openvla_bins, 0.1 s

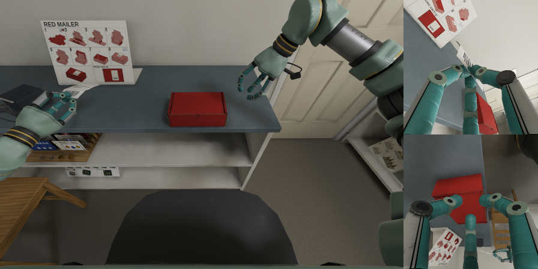R 160 -152 534, -37 52 77, -63 47 -62, 30, tips 0 -23 146, 20 11 147, -20 11 147. L -436 -120 498, 18 -78 61, -2 -62 -79, 0, tips 0 8 146, 6 -4 146, -5 -3 146. Base. Head 0 49. Camera 1267, 0 -66 -75

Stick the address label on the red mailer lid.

119 119 136 127 121 128 54 128 128 128 128 128 128 128 128 128 140 123 131 123 125 126 19 128 128 128 128 128 128 128 128 128 128 128 128 128 128
